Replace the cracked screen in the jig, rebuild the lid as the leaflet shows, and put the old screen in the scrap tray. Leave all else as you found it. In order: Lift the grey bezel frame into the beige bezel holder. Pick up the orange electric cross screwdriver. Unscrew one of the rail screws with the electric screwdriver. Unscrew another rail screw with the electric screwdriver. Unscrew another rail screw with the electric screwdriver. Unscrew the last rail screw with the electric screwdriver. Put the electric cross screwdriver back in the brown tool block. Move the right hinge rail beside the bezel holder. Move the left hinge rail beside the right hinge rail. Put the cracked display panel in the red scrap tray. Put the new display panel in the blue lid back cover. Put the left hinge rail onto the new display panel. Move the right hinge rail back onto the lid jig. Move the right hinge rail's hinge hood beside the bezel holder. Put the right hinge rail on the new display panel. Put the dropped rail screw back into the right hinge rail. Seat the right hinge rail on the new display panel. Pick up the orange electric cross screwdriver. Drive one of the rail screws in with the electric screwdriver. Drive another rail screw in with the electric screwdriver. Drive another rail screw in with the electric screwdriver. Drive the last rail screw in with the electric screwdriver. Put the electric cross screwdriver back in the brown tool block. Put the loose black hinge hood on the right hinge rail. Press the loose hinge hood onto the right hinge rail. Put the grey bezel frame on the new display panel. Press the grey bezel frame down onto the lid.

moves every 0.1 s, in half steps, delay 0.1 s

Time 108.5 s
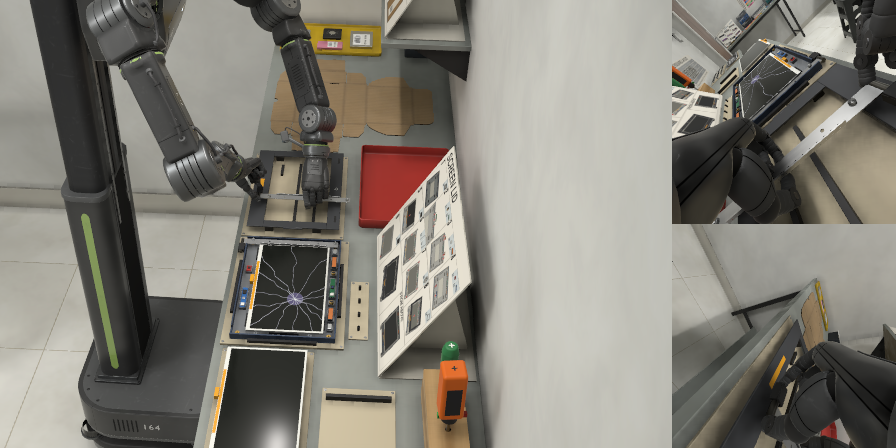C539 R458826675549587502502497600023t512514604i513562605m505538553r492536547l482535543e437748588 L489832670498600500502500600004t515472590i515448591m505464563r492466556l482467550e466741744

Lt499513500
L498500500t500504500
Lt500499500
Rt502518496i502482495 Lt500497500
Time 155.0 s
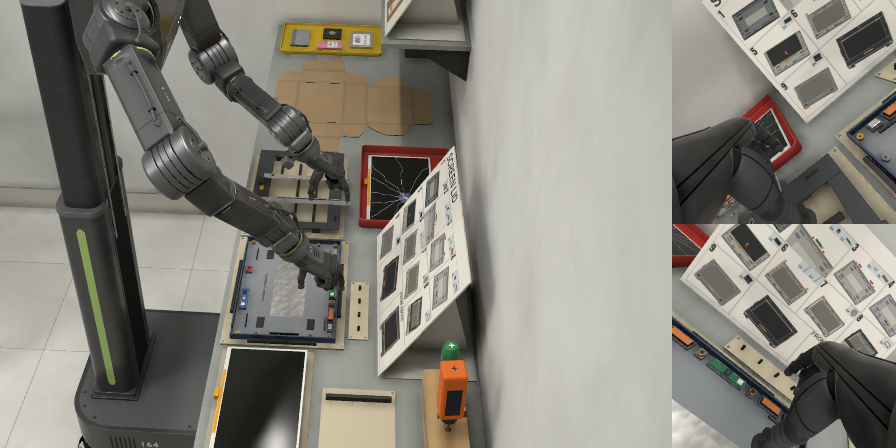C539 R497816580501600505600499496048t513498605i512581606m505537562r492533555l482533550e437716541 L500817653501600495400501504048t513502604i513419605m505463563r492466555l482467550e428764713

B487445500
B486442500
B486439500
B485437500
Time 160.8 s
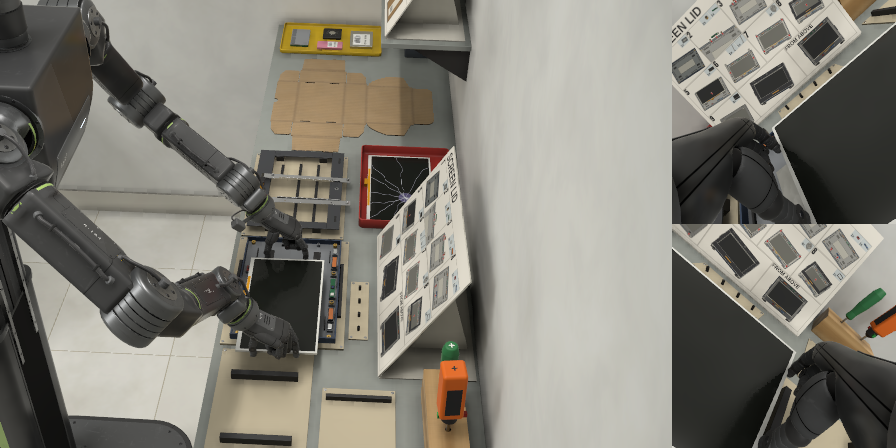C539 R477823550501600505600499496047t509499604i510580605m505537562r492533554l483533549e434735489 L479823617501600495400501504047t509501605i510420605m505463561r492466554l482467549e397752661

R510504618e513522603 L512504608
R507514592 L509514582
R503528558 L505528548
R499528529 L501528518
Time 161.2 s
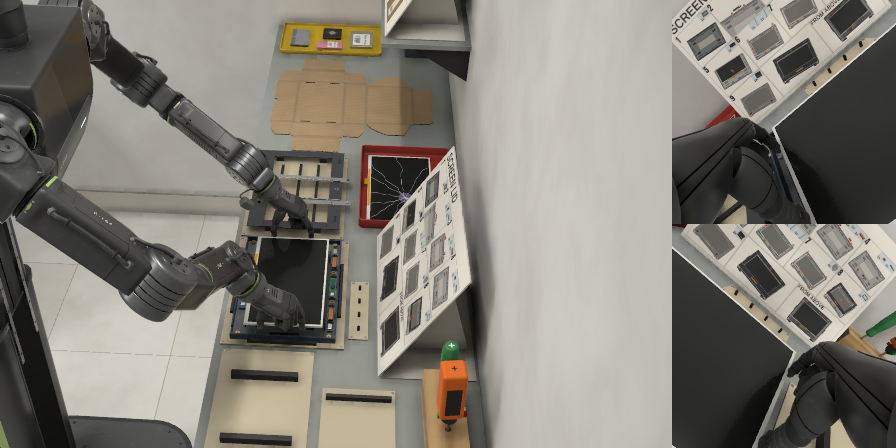C539 R479824565501600504600499496047t509499604i510580605m505537562r492533554l483533549e435738502 L481824633501600495400501504047t509501605i510420605m505463561r492466554l482467549e398747668

R498520511 L498518500
hold
hold
hold
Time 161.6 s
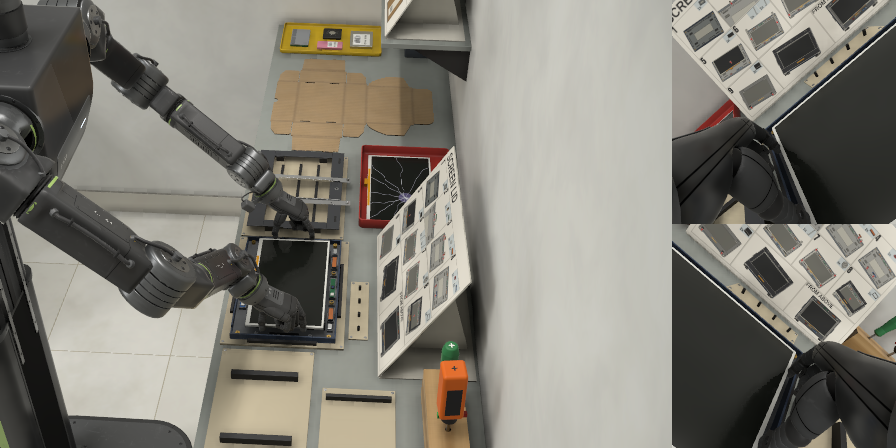C539 R479828567501600505600499496047t509499604i510580605m505537562r492533554l483533549e434741507 L481828634501600495400501504047t509501605i510420605m505463561r492466554l482467549e398748667

R497500505 L497504494
R499506504 L499508494
R498510502 L499510492500500500500
R498510502 L499508492
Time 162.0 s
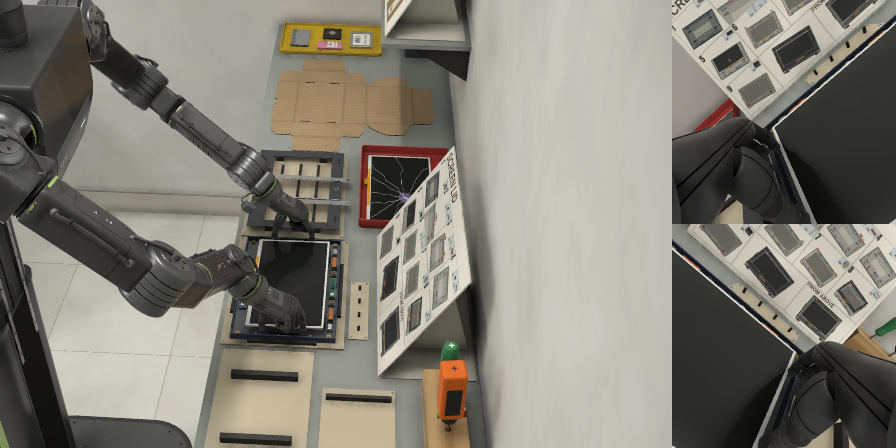C539 R479829567501600505600499496047t509499604i510580605m505537562r492533554l483533549e433742508 L481829635501600495400501504047t509501605i510420605m505463561r492466554l482467549e399749666

L497506493
R499502504
R497504505 L497504494
R497506505500498500500 L499506492
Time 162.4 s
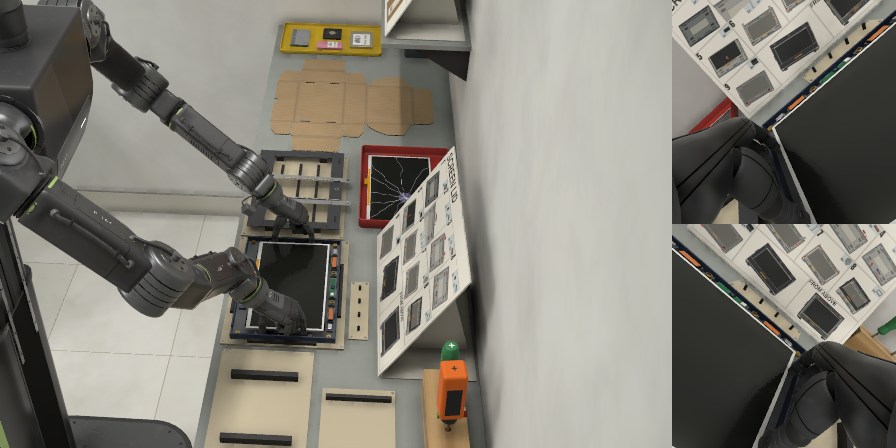C539 R479831567502600505600499496047t509499604i510580605m505537562r492533554l483533549e433742508 L481831635501600495400501503047t509501605i510420605m505463561r492466554l482467549e399749665

R497506505492498501500 L499506492508500499500
R497502505484498501500 L498502490516500499500
R497500507480500502500 L498500490520500498500
R497500507480500502500 L498500490520502498500
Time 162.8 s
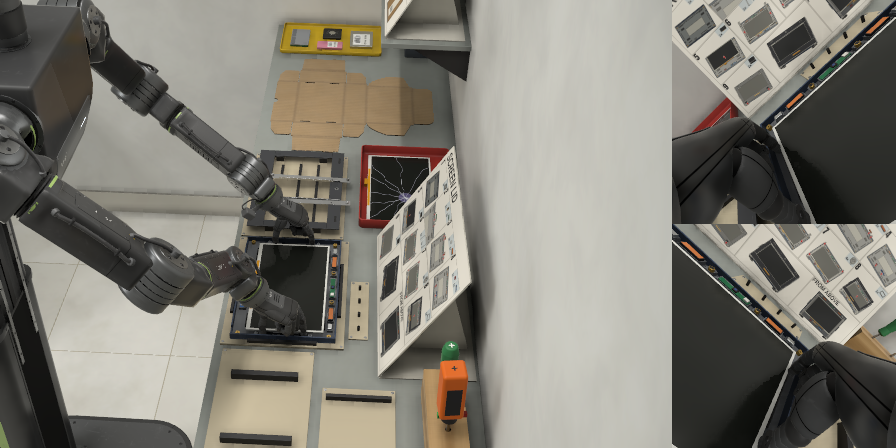C539 R479831567501600499600499496047t509499604i510580605m505537562r492533554l483533549e433742510 L481831634501600501400501503047t509502605i510420605m505463561r492466554l482467549e399750664

R497500507486500501500 L498500490514502499500
hold
hold
hold
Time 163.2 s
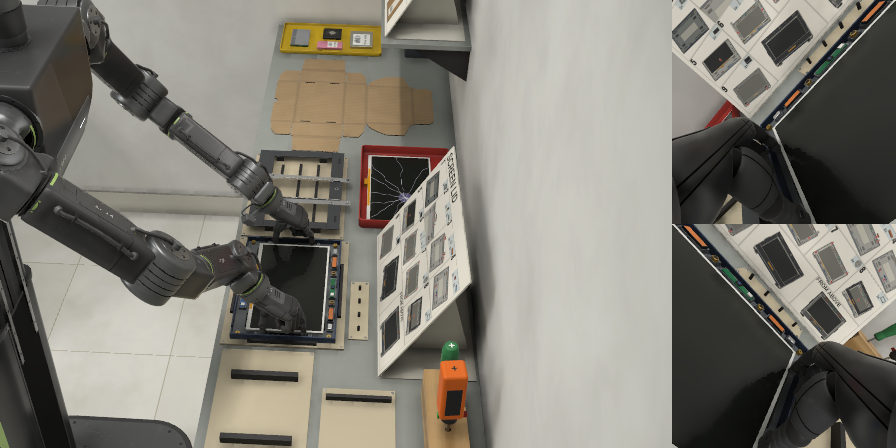C539 R479831567500600491600500496047t509499604i510580605m505537562r492533554l483533549e433742515 L481832634500600509400500503048t509502605i510420605m505463561r492466554l482467549e399752661

R497498496 L496500501i502500501
R498496490t504500501i503500501l500500501e508492490 L497496507t503500500m500500501
R498478488t504498500i503501500r500500501 L497478507t503501500i502498501r500500501e500486520
R499458492i502502500m500500501 L497458505t502502500i501498500l500500501
R497444496t501498500 L498444502m500500501
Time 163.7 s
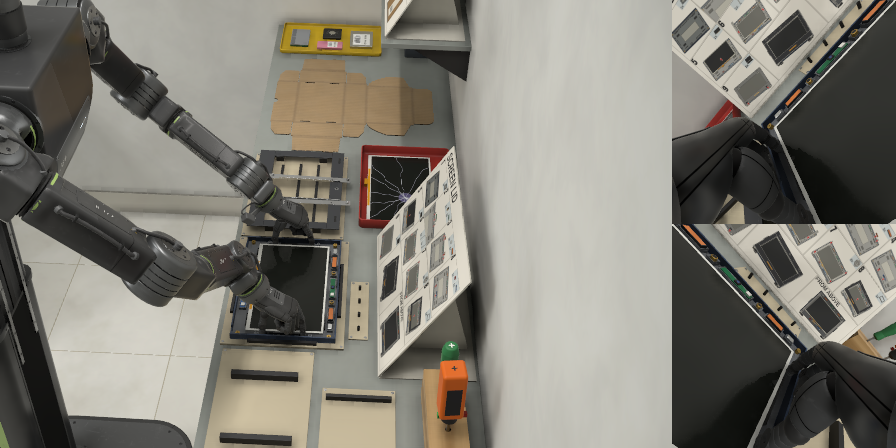C539 R479831566500600491600499496048t511498605i512580606m505537562r492533555l482533549e434742513 L481831635501600508400500504048t511502605i512419606m505463562r492466555l482467549e398751663

R497446496 L496446501
R497462496 L498462498
hold
L500492498
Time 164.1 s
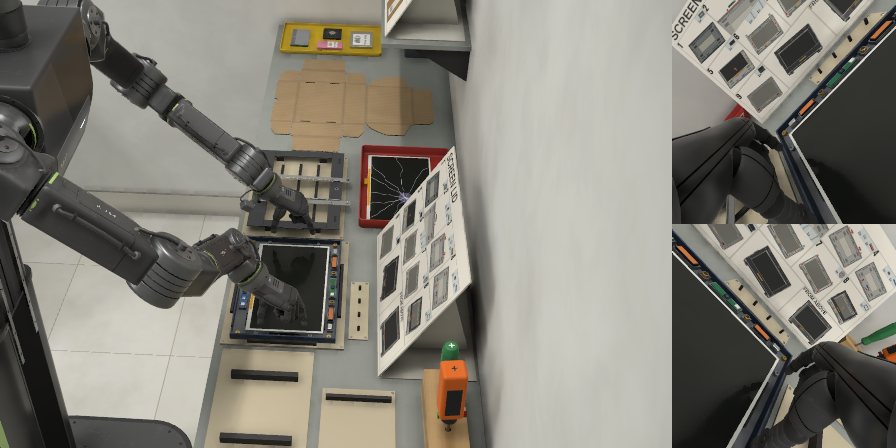C539 R479822565501600491600499496051t512496605i513582605m505537562r492533555l482533550e437737508 L481822636501600508400501504051t512504605i512418605m505463563r492466555l482467550e398748668

hold
hold
hold
hold
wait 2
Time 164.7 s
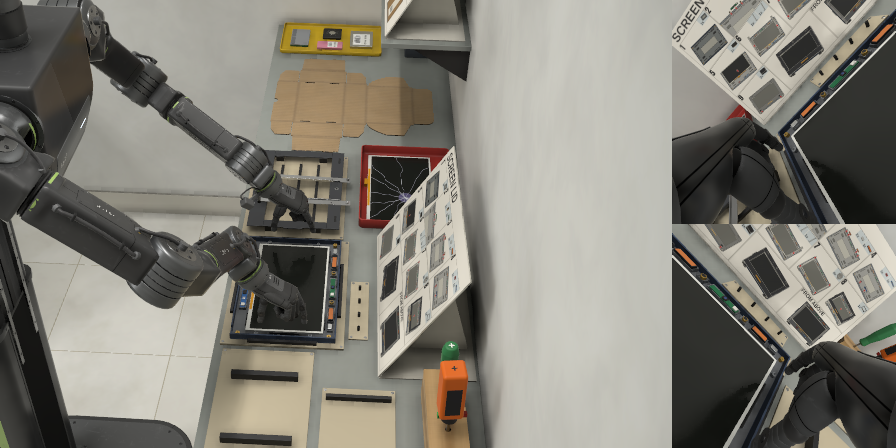C539 R479822565500600491600499496051t512496605i513582605m505537562r492533555l482533550e437737508 L481822636501600508400501504051t512504605i512418605m505463563r492466555l482467550e398747668

R497500496
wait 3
R498498498t500498500i500502500
Rt500496499i500504499
Rt500494499i500506499
R498498498
hold
hold
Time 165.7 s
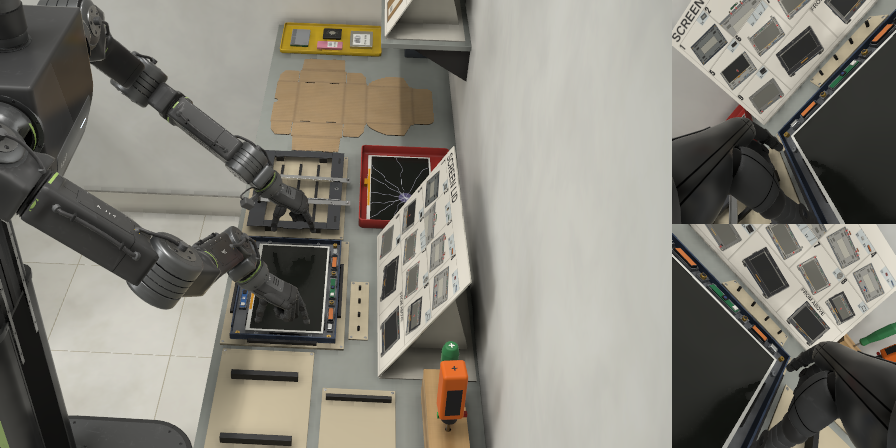C539 R479822565500600491600499496060t512490603i513589604m505537562r492533555l482533550e437737508 L481822636501600508400501504051t512504605i512418605m505463563r492466555l482467550e398747668

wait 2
R494498501500490500500t501501500i500499500 L487498486504508497500
R491498506500478500500t501504501i500498501 L477496474505518495500t500499500i500501500
R485498509502466502500t500503501i500497501 L464496458507528493500m500500499l500500499
R482498512502460502500t500504501i500495501e509484482 L454494450506536491500t500499500i500501500m499500500l500500499
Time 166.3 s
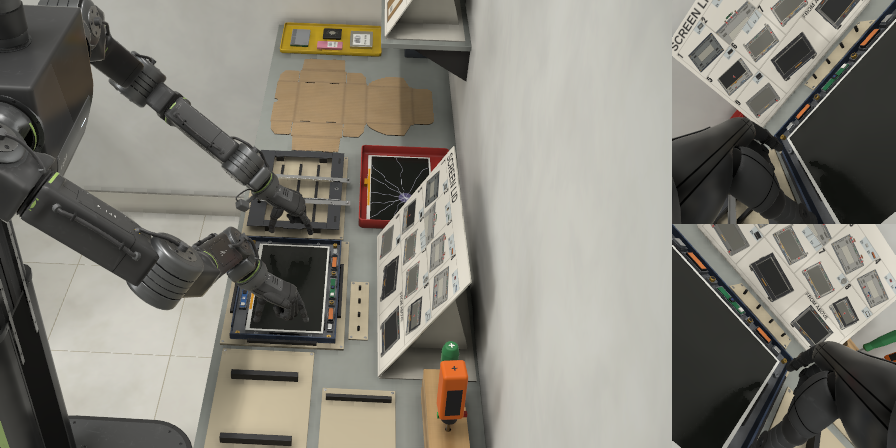C539 R478822566501600491600499506057t513492604i513587604m505537562r492533555l482533550e437737506 L479821632504599511401503512049t512503605i512419605m505463562r492466555l482467550e396747669

R480498512502454502500t500504501i500495501m500500499e511480482 L449496445508540490500i500501500m500500499
R480498514502452502500t500503500m500501500 L448496441508542490500t500499500r500500499
R480498514503452504500t500504498i500497498m500500501 L448496441508544490500m501500500r499500500l500500501
R482498514503452504500t500501500i500498500m500499500 L446496441508544490500i500501500l501500500
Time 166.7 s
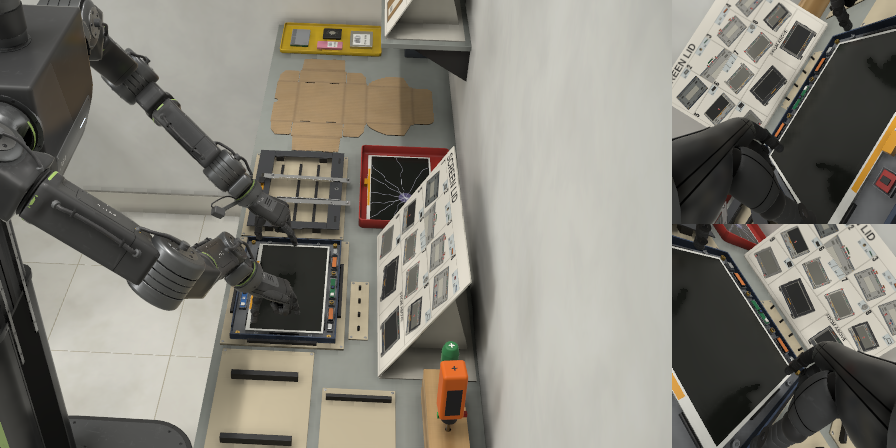C539 R475821569502600493595500530051t513496605i513582605m505537562r492533555l482533550e438734504 L472821624512598513406507533048t512502605i512420606m505463562r492466555l482467549e393747670

R480498514503452504500t500501500i500499499m500499500e503492481 L446496443508544490500t500499500m500500501r500500501l500500501
R480498514502452502500t500503497i500495494e496500480 L446496443508542490500m499500500r501500500
R482498514502454502500t500505494i500495494e499498484 L448494443508542490500r500500499l500500499
R482498514502454502500t500504494i500496494e507488493 L446494441508542490500t500497500i500502500r500500499l501500500
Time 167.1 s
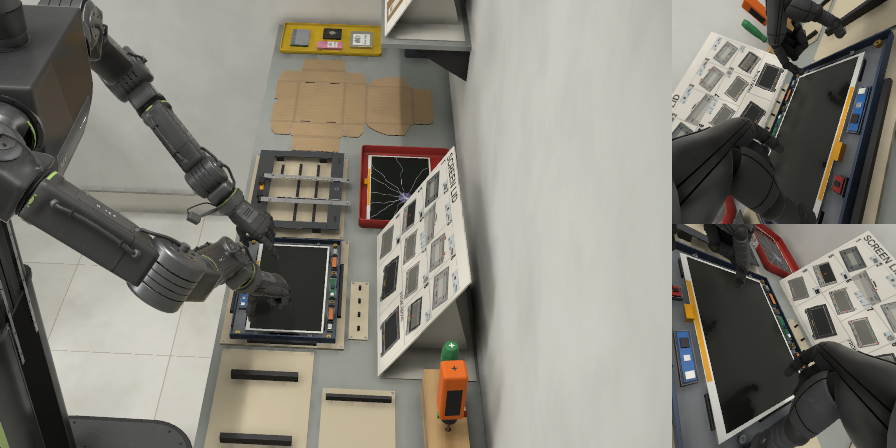C539 R472821572502600494581501558042t513501602i513575600m505536562r492533555l482533550e439733500 L462820613522596515420510559046t513501605i512421606m505463562r492466555l482467550e390746671

R480498514503452504500t500504493i500497494e512482498 L448496443508544488500t500499500i500501500
R480498514503452504500t500505493i500496494e510482500 L448496443508544490500r500500501l500500501
R480498514503452504500t500505493i500496494e511482504 L449496445508544490500i500501500
R482498514502452502500t500505495i500496496e512482508 L446496443508542490500r500500499l500500499
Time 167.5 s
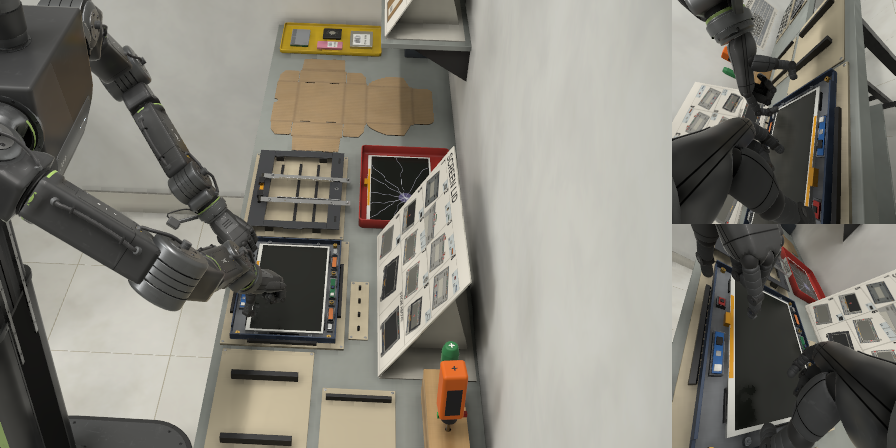C539 R469821574502600496564502576035t513506594i513571594m505536562r492533555l482533550e440731500 L455820605531594513436510576044t513500605i512422606m505463562r492466555l482467550e389746672

R482498514504452501500t500505497i500495498e515480513 L446496443508542490500t500497500i500502500r500499500l500500499
R481498516505452503500t500502499i500499500e521470527 L446496443508542490500t500499500i501500500r500500499
R481496516503452504500t500502500i500499500m500500499r500501499 L449496445508544490500i500501500r500500501l500500501
R481496516503454504500t500504500i500496500m500501500r499500500 L449496445508544490500t500501500i500499500
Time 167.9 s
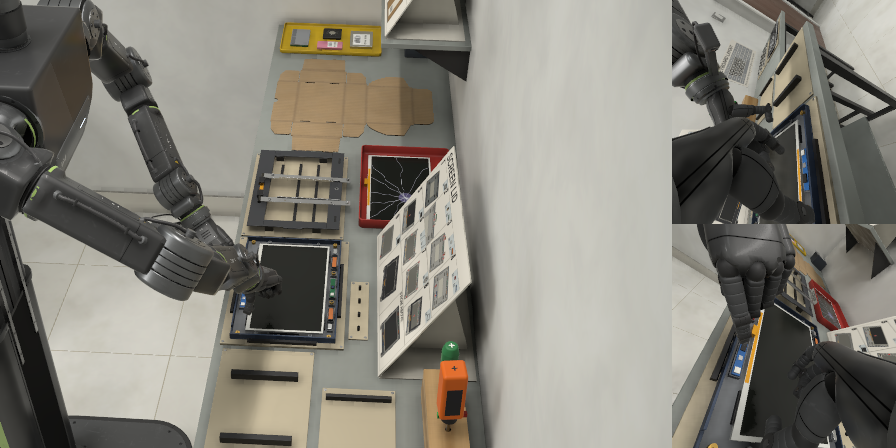C539 R466821577502600498540501592028t513511591i513567591m505536562r492533555l482533550e442728502 L447819595539592509457509590042t513498605i513423606m505463562r492466555l482467549e390746671

R482498514502454502500t500505500 L449496445508544490500i500501500r500500499l501500500
R484498513502456502500t501505500i501495500r500500501 L449496445508542490500t500500499r499500500
R486496511500462502500i501495500 L449496445508542490500t500497500i500503500r499500500
R487496508500470502500e510472551 L452496448508540490500t500496500i500503500r500500501
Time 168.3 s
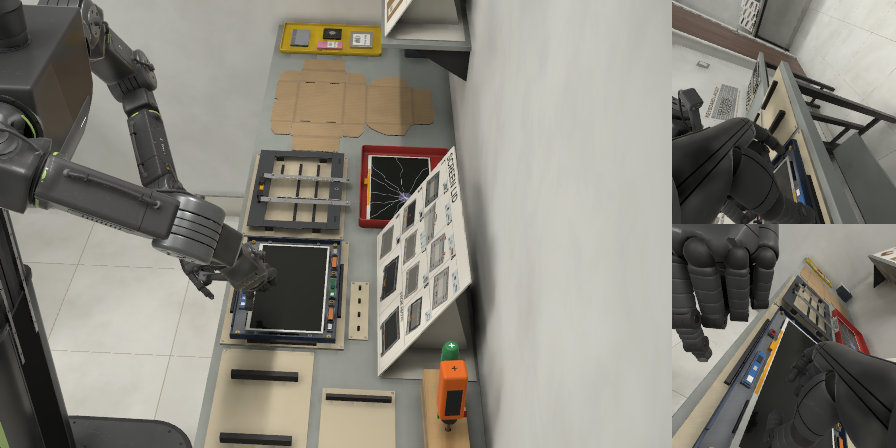C539 R463821580501600500514500599022t514516591i514563591m505537562r492534555l482533550e447720512 L439818585546589503482506598042t513499604i513424606m505463562r491466555l482467550e393747670

R493498503500482502500t500501500e503486528 L457496455507534493500t500499500i500501500r501500500
R494500499t500502500i500499500e500496512 L467496466505528495500t500499500
Rt500502500e501498506 L479498477t500501500
Rt500499500i500499500r500500499 Lt500499500i500501500
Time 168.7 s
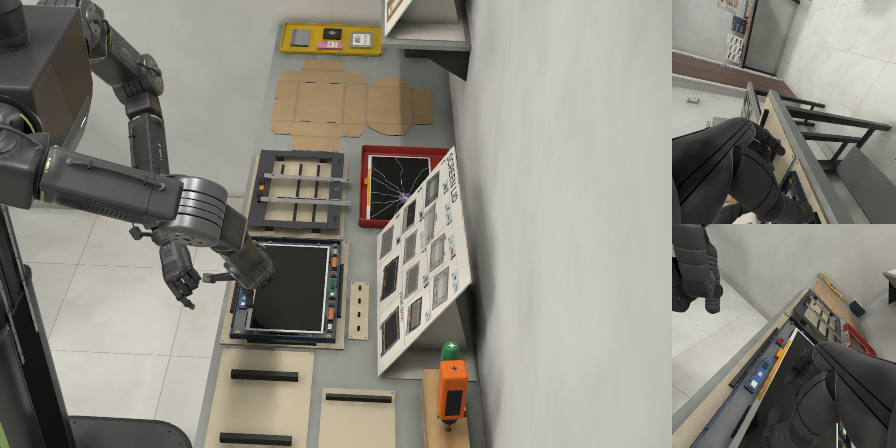C539 R462821581500600500504500600018t514518591i514559591m505537562r492534556l482533550e448716518 L432818578550586497501502600039t513496605i513426606m505463562r492466555l483467550e397748668

R498498498t500499500m500500499 Lr500500499
Rt500500499m500499500 Lm501500499l500500499
Rt500502500r500500501 Lt500499500m501500500r499500500l500500501
Rt500502500i500501500r500500501 Li500501500l500500501
Ll499500500
Ll499500500
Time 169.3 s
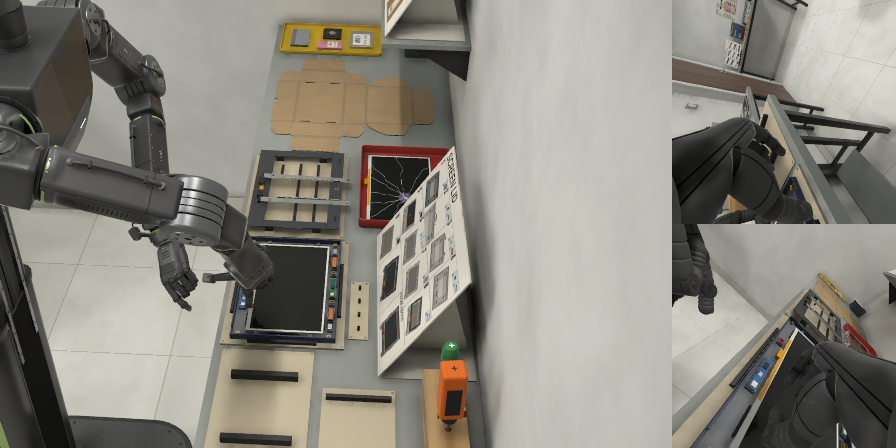C539 R462821580500600500504500600016t514519591i514559591m505536562r492534556l482533550e449716518 L432818577550586497503502600037t513495605i513427606m506463562r491466555l482467550e398748668

L497500496t500499500l500500499
Ll501500500
hold
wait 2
B501504500
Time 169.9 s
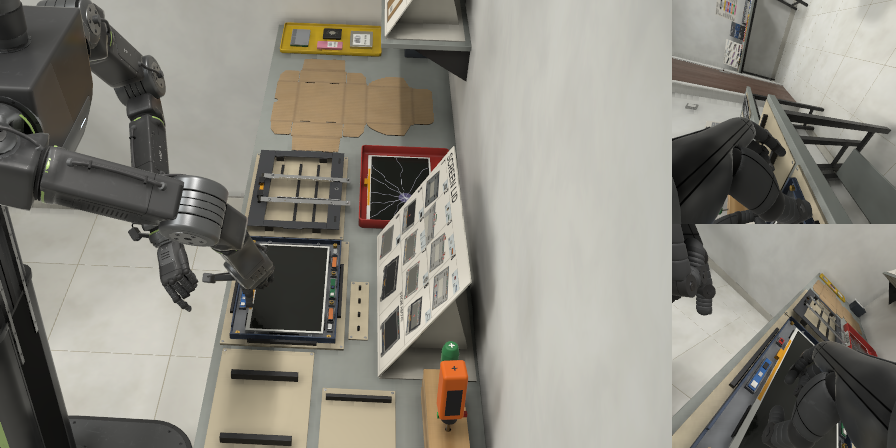C539 R462821580500600500504500600016t514519591i514560591m505536562r492534556l482533550e449716518 L432818577550586497503502600036t513494605i513427606m506463562r491466555l482467550e398748667

B502510500
B503518500
B505526500
B506533501
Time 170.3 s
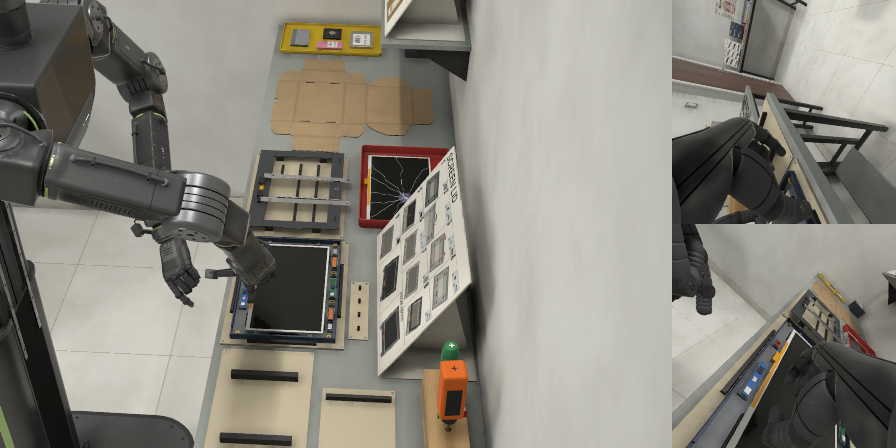C539 R463821585500600501504499600016t514519591i514560591m505536562r492534556l482533550e450716522 L433818582550586497503502600036t513494605i513427606m506463562r491466555l482467550e399748671

B508540501
B509546501
B510551500
B510555500
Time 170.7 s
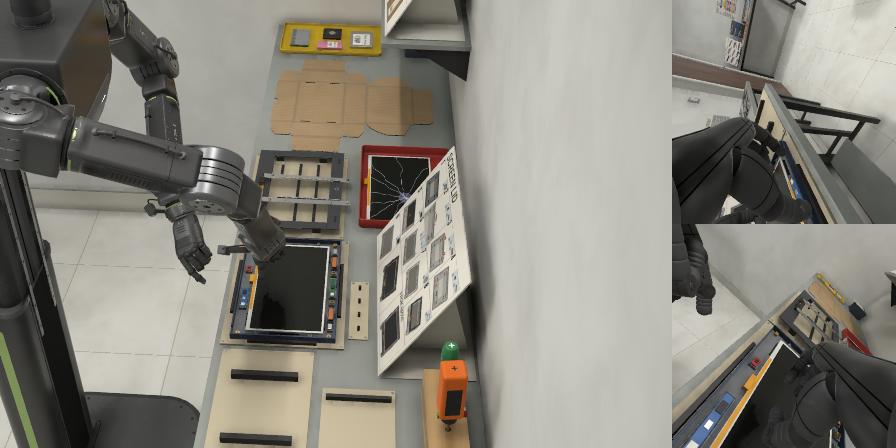C539 R468821603500600500504500600016t514519591i514560591m505536562r492534556l482533550e454716539 L437818600550586497503502600036t513494605i513427606m506463562r491466555l482467550e402748688

B511559501
B512562501
B512564501
B512565501
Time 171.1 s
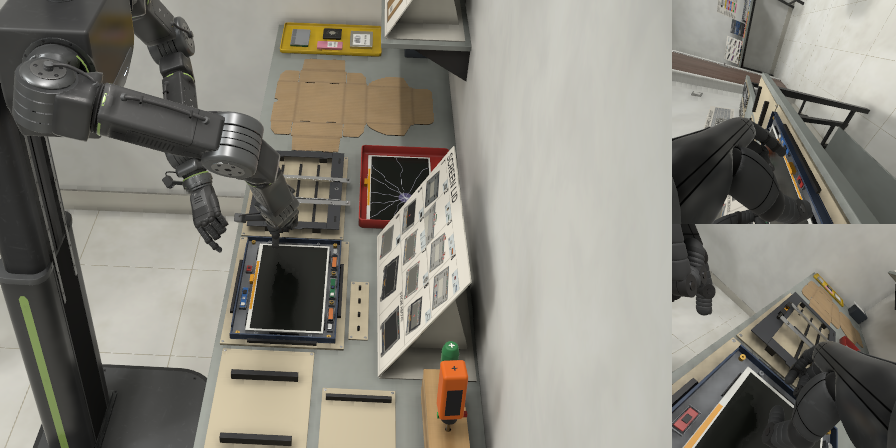C539 R474821629500600500503500600016t514519591i514560591m505536562r492534556l482533550e460716563 L443818625550586497503502600036t513494605i513427606m506463562r491466555l482467550e408748712

B512566501
B513565501
B512563501
B511560500
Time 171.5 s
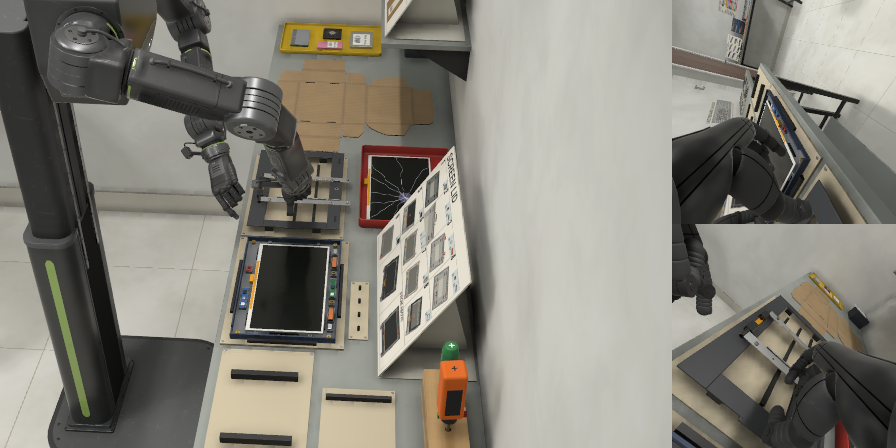C539 R480821657500600500503500600016t514519591i514560591m505536562r492534556l482533550e466716591 L449818653550586497502502600036t513494605i513427606m506463562r491466555l482467550e414748740

B511557500
B511553501
B509548501
B508542500
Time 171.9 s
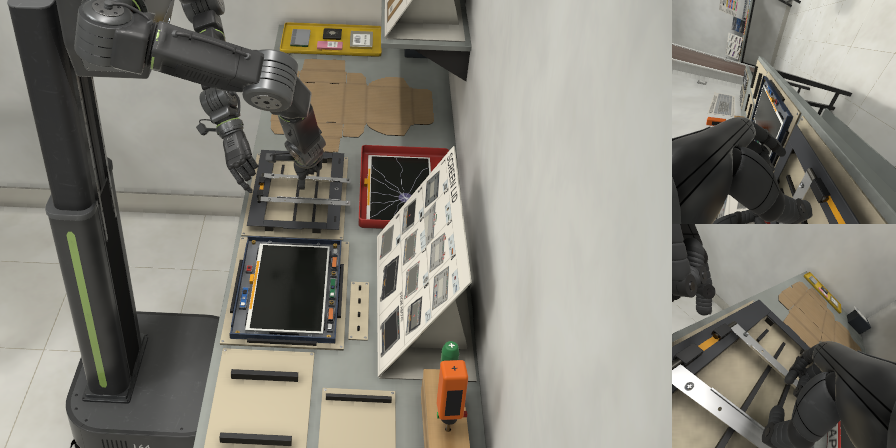C539 R486821683500600500503500600016t514519591i514560591m505536562r492534556l482533550e473716621 L455818680550586497502502600036t513494605i513427606m506463562r491466555l482467550e421748769

B507536500
B505529501
B504522501
B503514500
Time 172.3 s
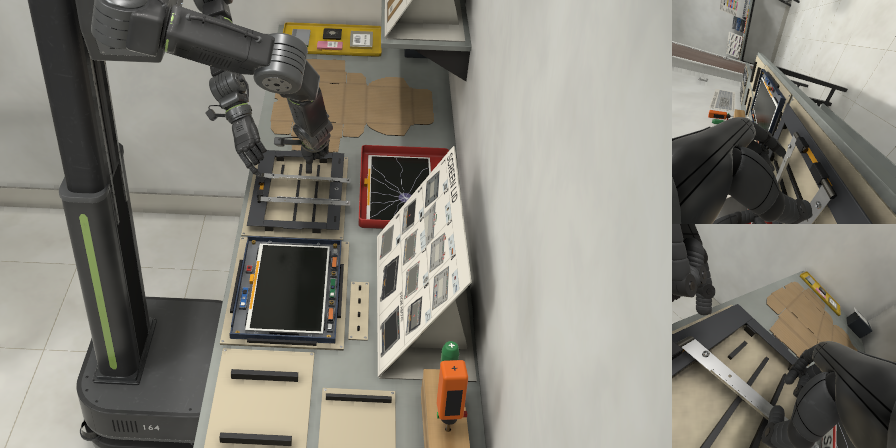C539 R489821695500600500503500600016t514519591i514560591m505536562r492534556l482533550e476716631 L458818692550586497502502600036t513494605i513427606m506463562r491466555l482467550e423748780

B501507500
hold
hold
hold
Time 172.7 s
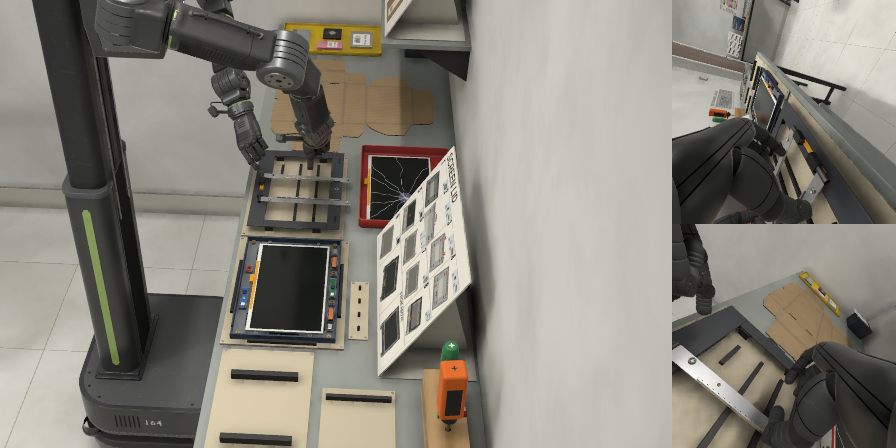C539 R489821698500600500503500600016t514519591i514560591m505536562r492534556l482533550e476716635 L459818694550586497502502600036t513494605i513427606m506463562r491466555l482467550e424748784

hold
hold
R499518494 L501524494500502500500
R500536488 L499546486
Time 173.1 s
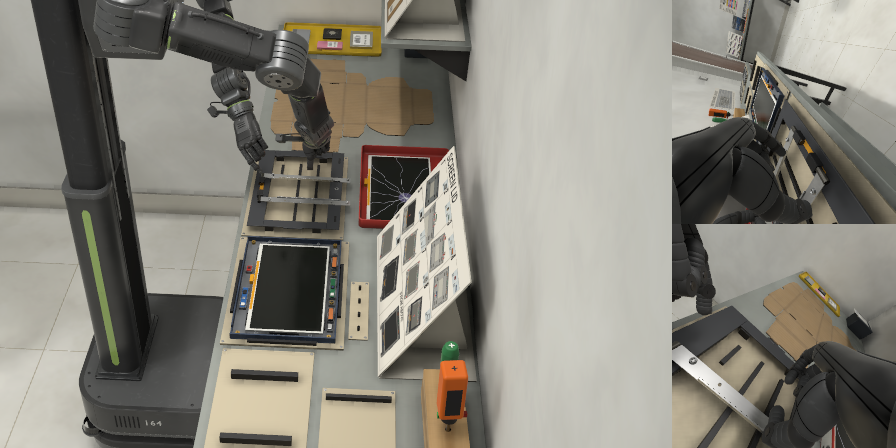C539 R489821698500600500503500600016t514519591i514560591m505536562r492534556l482533550e476716636 L459818694550586497502502600036t513494605i513427606m506463562r491466555l482467550e424748784

R499550484 L499558484500502500500
R499554484500502500500 L498554488500502500500
R500550488 L499536494
R499542492
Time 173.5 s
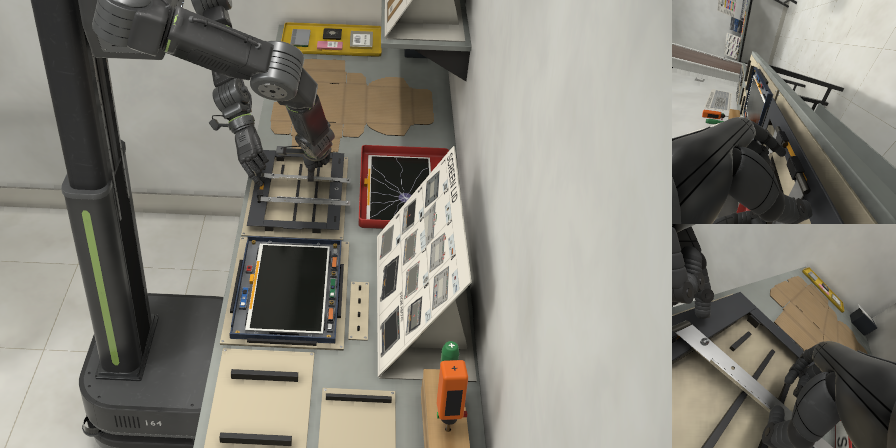C539 R490829695499600500503500600016t514519591i514560591m505536562r492534556l482533550e474722636 L459827692550587496503502600036t513494605i513427606m506463562r491466555l482467550e423752779

R497526496500500498500
Lt501500500
hold
R500500498t500502500i500497500 Lt502498500i500502500
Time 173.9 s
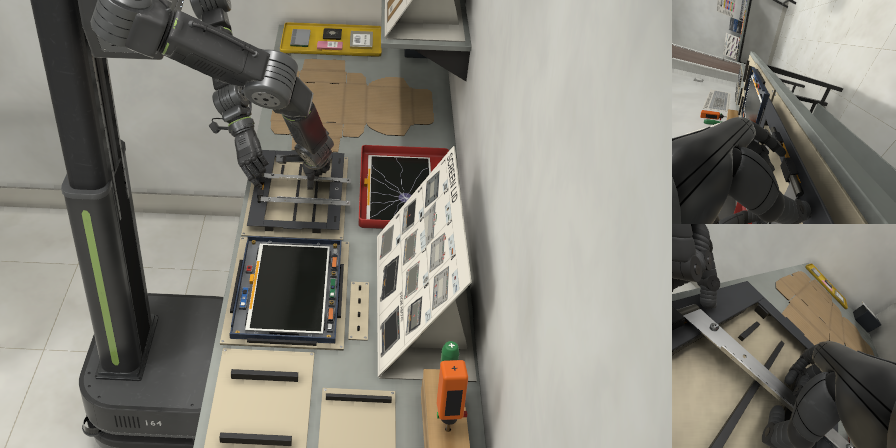C539 R490834695500600500503500600016t514519591i514560591m505536562r492534556l482533550e471728637 L459828692550587496503502600036t511494604i513427606m506463562r491466555l482467550e423753778

Rt500505500i500495500 Lt501495500i500504500
Li500504500
Ri501495500 Li500504500
Ri501495500 Lt502495500i500504500
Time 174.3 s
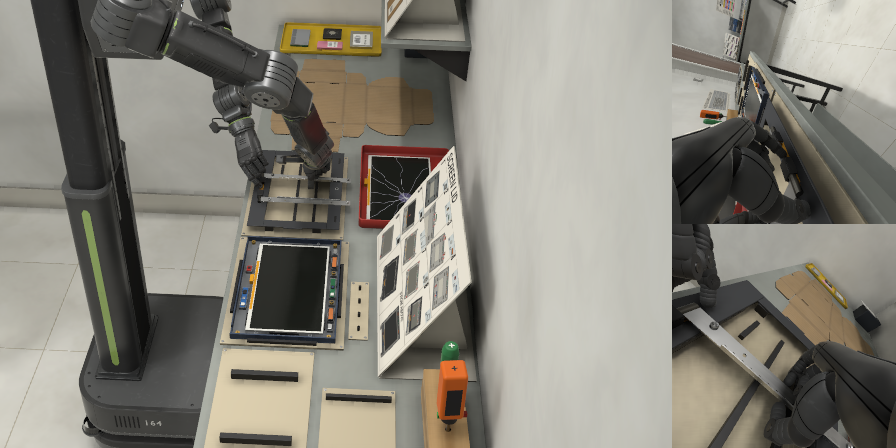C539 R490834695500600500503500600010t514523591i514555591m505536562r492534556l482533550e471728637 L459828692550587497503502600033t511493604i513431606m506463562r491466555l482467550e423753778

Rt500502500 Li500505500
Rt501502500i500498500 Lt502495500i500505500
Rt501503500 Lt502495501i500505500
Rt500500499i500498499 Lt502494501i500506500
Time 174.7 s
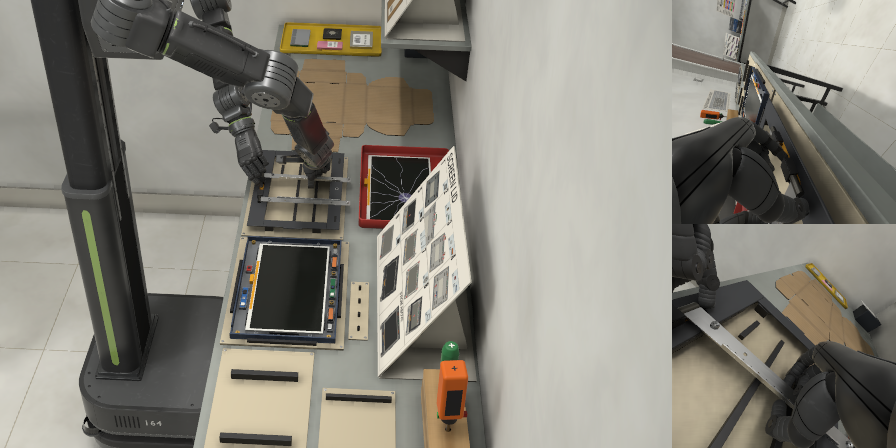C539 R490834695500600500503500600005t514526591i515551592m505536562r492534556l482533550e471728637 L459828692550587496503502600029t511491604i513435606m506463562r491466555l482467550e423753778

Rt500504498i501494498m500501499r500500498l500500499 Li500506500
Rt500499500i500499500m500501500r499500500l500500501 Lt502496500i500506500
Rt501505498i501496498m500500499r500500499l500500499 Li501505499
Rt500500501i499503501m500500501r500500501l500500501 Lt502487498i502513496m500500498r500500498l500500499
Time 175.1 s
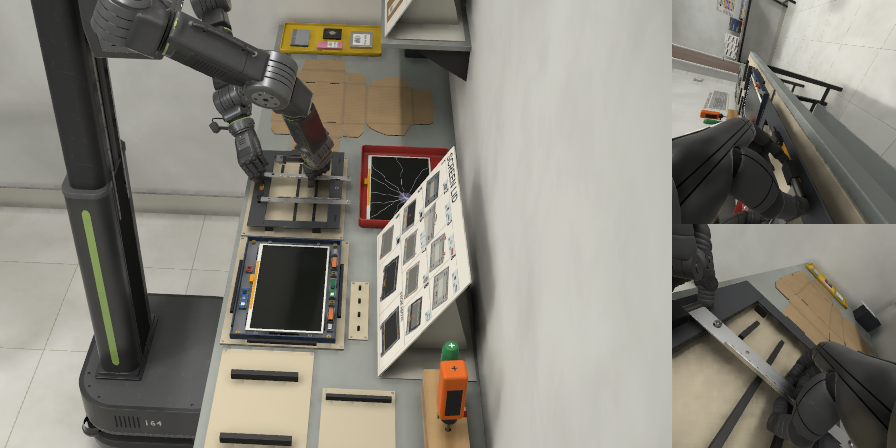C539 R490834695500600500503500600002t515527590i516548591m505537562r492534555l482533550e471728637 L459828692550587497503502600026t511491605i512440606m506463562r491466555l482467550e423753778

Lt503478496i503520493m500500497l500500498
Lt503475495i503520493r500500497l501500498
Lt503474495i502520494m500500497l501499498
Lt503475495m500500497r500500498l501499498
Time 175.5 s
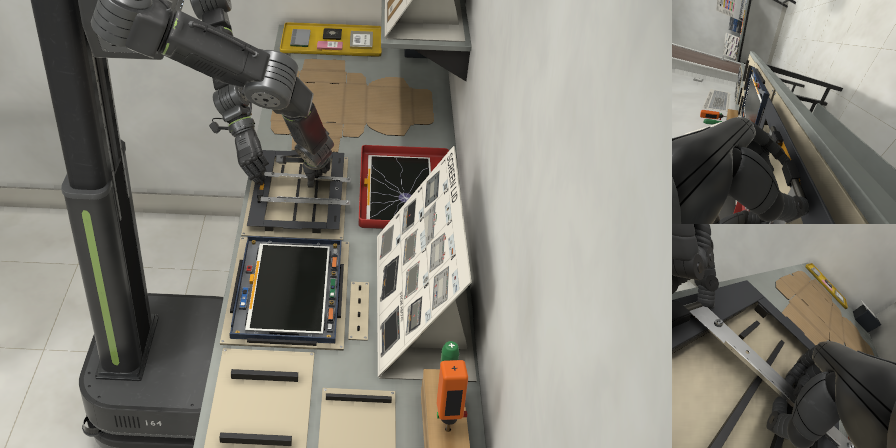C539 R490834695500600500503500600003t515528591i515550591m505537562r492534556l482533550e471728637 L459828692550586496503502600024t511490604i513443605m506463559r491466552l482467547e423753778

Lr500500498l500500498
Li504521493m500500497r500500498l500500498
hold
Li504522493m500500498r500499498l500499498
hold
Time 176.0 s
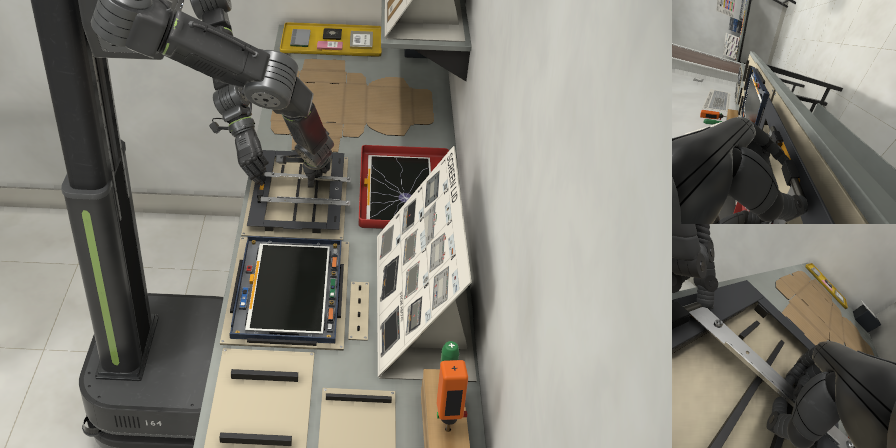C539 R490834695500600500503500600003t515528591i515550591m505537562r492534556l482533550e471728637 L459828692550586496503502600024t511489604i513442605m506463555r491466550l482466545e423753778

R498492498 L498494498m500499498r500499498
R498484498e506490489 L498486498
R498472498e511480482 L498474498
R498462500e517472481 L498462498t502482497i501517495r500499499l500499499
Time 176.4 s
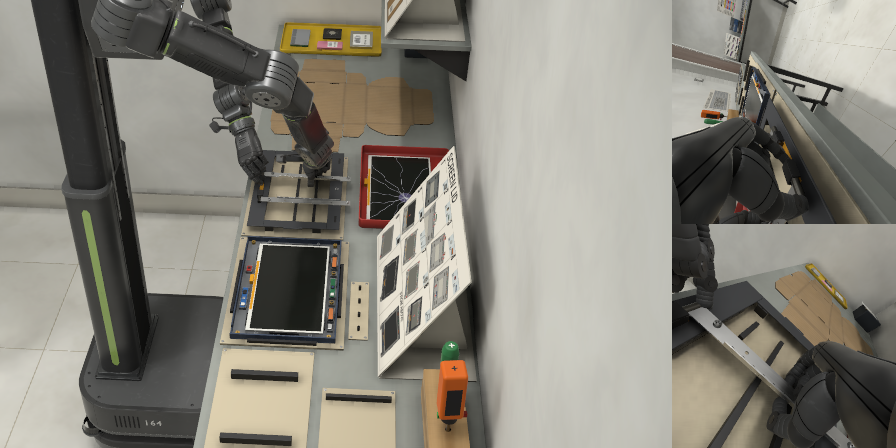C539 R490833695500600500503500600003t515528591i515550591m505537562r492534556l482533550e471727637 L459828692550587496503502600024t512489604i514442606m506463553r492465548l482466544e423752779

R500458498 L498458498t502489499i500510497
R498460498 L498460498
R498472498 L498472498t501489499r500499499
L498486500
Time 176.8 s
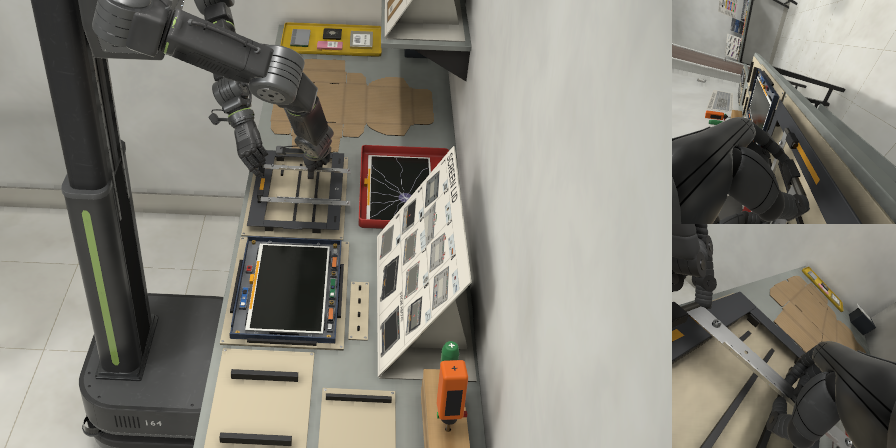C539 R490827695500600500503500600003t515528591i515551591m505537562r492534556l482533550e474722633 L459821692550586496503502600025t513490604i513441605m506462553r492465547l481465543e424750781

hold
hold
hold
R495498472500500502500 L497496472498500502500
R492498445501500504500 L492494445499500504500
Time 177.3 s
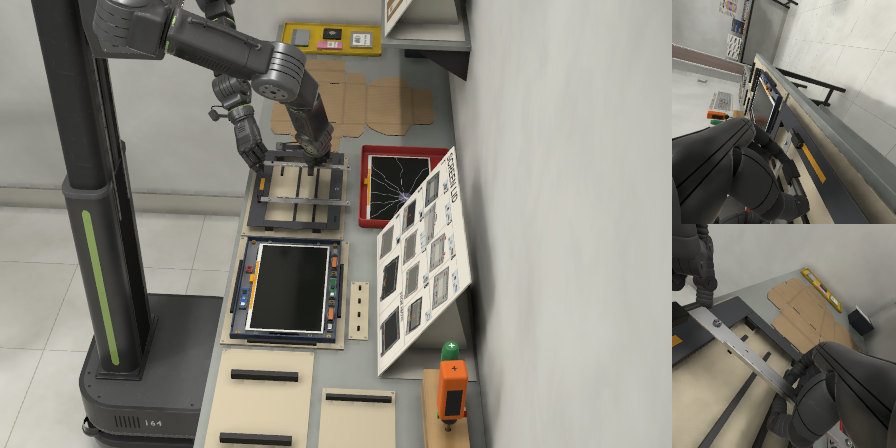C539 R490825695500600500503500600003t515528591i515551591m505537562r492534556l482533550e475721633 L459820692550587496503502600025t512490604i513441605m506462553r492464547l481465543e425749782

R487498411499500506500 L489490410499500506500
R485498389500500508500 L485488389501500508500
R483498377500500510500 L483486377502500510500
R482498373502500512500e484490407 L484486373502500510500t500486498i501513497
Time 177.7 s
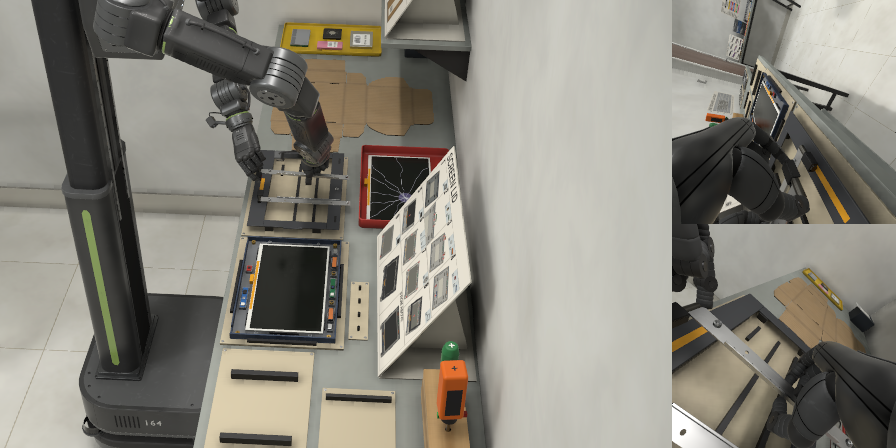C539 R488825680497600500503500600003t515528591i515551592m505537562r492534556l482533550e475718619 L457818677547588496503503600025t512490604i513441605m506462553r492464547l481465543e429757769

R480498373500500512500 L484486373500502510500t500483498i501515497
R480498373500500510500 L482486375500502510500t501481497i502517495e529526387
R480498373500500510500e470494414 L484486375500500510500t501479496i503519494e525520385
R482500375500500510500e461500414 L485486377500500510500t502477496i504522493
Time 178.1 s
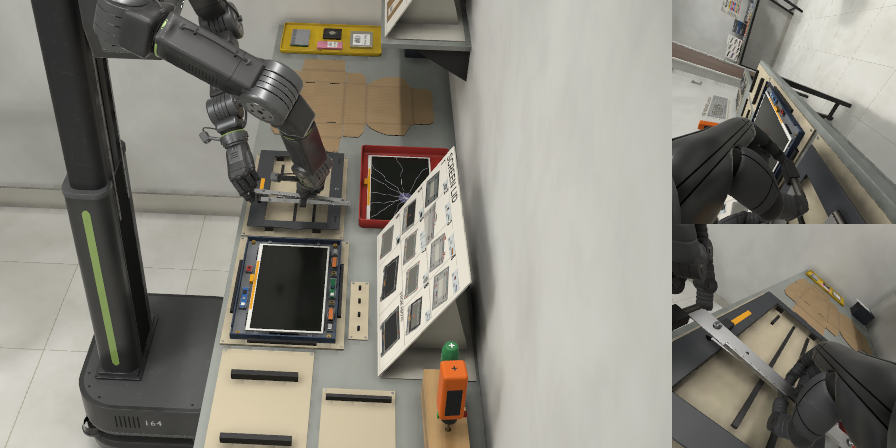C539 R485825661491600500504500600003t515528591i515551592m505537562r492534556l482533550e472717607 L455817658542591496504502600025t511489604i512441605m506462553r492464547l481465543e432761755

R482502383500500510500e456506421 L484488383500500508500t502476495
R485506397500500510500e460512438 L487492397500500508500
R489516429e466524462 L489508429i503522492
R493526463e475534484 L493520463
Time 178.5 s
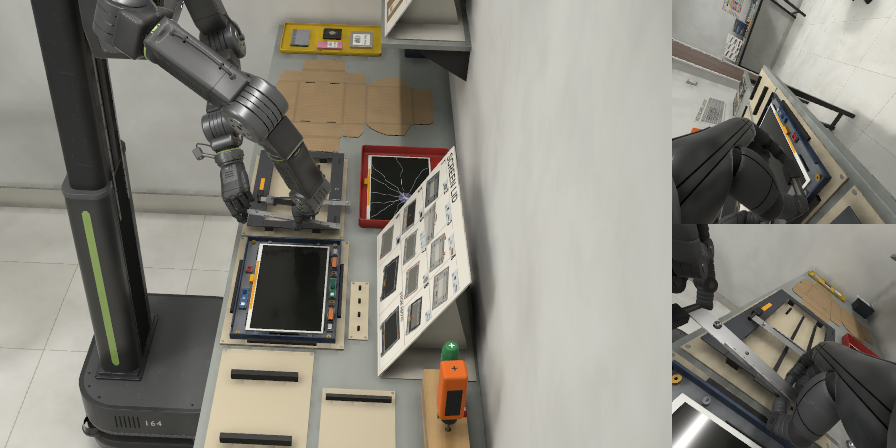C539 R483825641486599501504499600003t515528591i515551592m505537562r492534556l482533550e465717593 L453815638537593497503502600024t512489604i513441605m506462553r492464547l481465543e434763736

R496524489e483528497 L496520491
L498512500
Rt500501499 Lt501484498i500516496
Lt501490499i499510498
